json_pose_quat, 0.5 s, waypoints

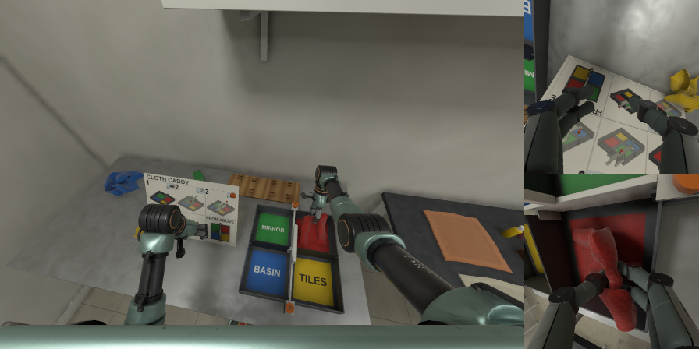R 510 -245 869, -41 7 -91, 89 -16 -42, 0, tips 0 -8 145, 12 8 146, -12 9 146. L 384 249 997, 21 0 -98, -17 98 -3, 44, tips 0 31 145, 12 -30 147, -12 -30 146. Base. Head 0 49. Camera 132 0 1620, 66 0 -75, 0 -100 0
{"right": {"position": [0.510, -0.245, 0.869], "rotation": [0.165, -0.748, -0.628, 0.139], "gripper": 0.000, "thumb": [0.000, -0.008, 0.145], "index": [0.012, 0.008, 0.146], "middle": [-0.012, 0.009, 0.146]}, "left": {"position": [0.384, 0.249, 0.997], "rotation": [0.105, -0.087, 0.991, -0.008], "gripper": 0.044, "thumb": [0.000, 0.031, 0.145], "index": [0.012, -0.030, 0.147], "middle": [-0.012, -0.030, 0.146]}, "base": [0.000, 0.000, 0.000], "head": [0.000, 0.849]}

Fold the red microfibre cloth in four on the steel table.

{"right": {"position": [0.497, -0.241, 0.859], "rotation": [0.169, -0.747, -0.627, 0.144], "thumb": [0.000, 0.012, 0.134], "index": [0.012, -0.008, 0.139], "middle": [-0.012, -0.007, 0.139]}, "left": {"index": [0.012, -0.030, 0.146]}}
